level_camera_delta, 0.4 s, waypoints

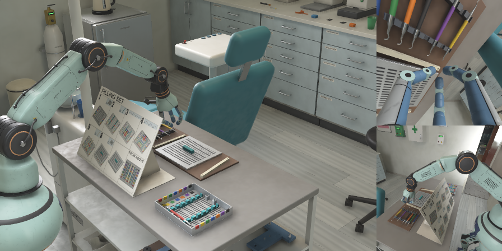R -91 932 1936, 24 95 22, 73 -33 60, 17, tips 0 -17 147, 14 8 147, -14 8 147. Base. Camera 1015, -1 44 90, 100 3 0

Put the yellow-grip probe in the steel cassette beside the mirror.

R469520582490500509501t500500500i500500500m500500500 B500500500
